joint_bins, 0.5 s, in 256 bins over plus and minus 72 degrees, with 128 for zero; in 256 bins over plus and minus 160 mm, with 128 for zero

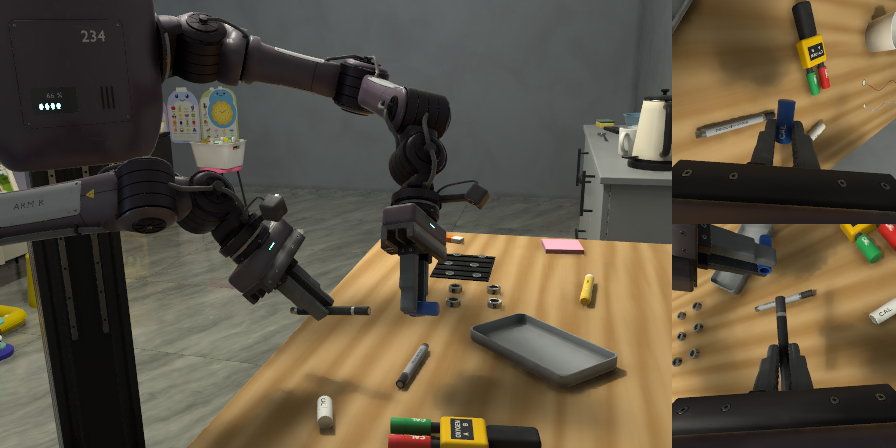R joints 42 3 -60 82 -43 -41 -93, 505 213 850, 35 61 -72, 54 -75 -38, 11. L joints 54 64 -61 88 -52 0 -49, 596 300 860, 45 -39 -81, 31 -78 54, 17. Torso joints 696. Camera 1213 -184 1178, -83 50 -26, 52 85 -3

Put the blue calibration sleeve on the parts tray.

138 114 122 111 116 117 121 0 154 112 111 84 95 121 103 0 128
